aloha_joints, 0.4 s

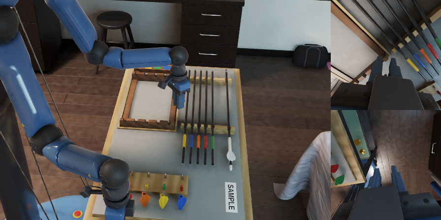R joints 38 18 92 0 -110 -38, 442 -502 191, 0 -1 -100, 0 -100 1, 26. L joints -4 21 79 1 -98 41, 569 181 137, 4 -2 -100, 60 -80 4, 19. Torso joints 845. Base. Camera 626 -1285 1229, -6 79 -61, 100 9 1
[-0.061, 0.360, 1.382, 0.018, -1.704, 0.707, 0.20, 0.667, 0.321, 1.612, -0.006, -1.926, -0.669, 0.28, 0.845, 0.000, 0.000, 0.000]

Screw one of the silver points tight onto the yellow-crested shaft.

[-0.002, 0.380, 1.347, 0.015, -1.668, 0.953, 0.20, 0.476, 0.153, 1.793, -0.002, -1.944, -0.477, 0.28, 0.845, 0.000, 0.000, 0.000]
